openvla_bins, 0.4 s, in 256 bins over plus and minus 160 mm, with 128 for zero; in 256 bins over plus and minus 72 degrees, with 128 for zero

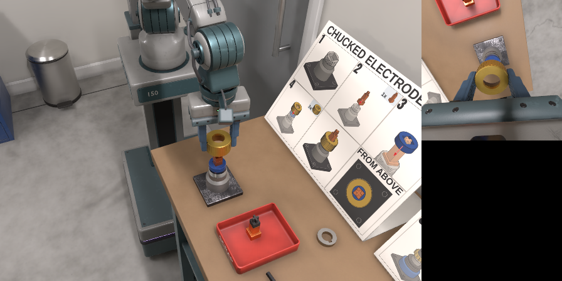R 16 3 787, 1 71 70, -98 15 -14, 52. Base. Camera 712, -1 -70 -71

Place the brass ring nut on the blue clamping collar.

127 133 134 128 122 122 86 128 128 128
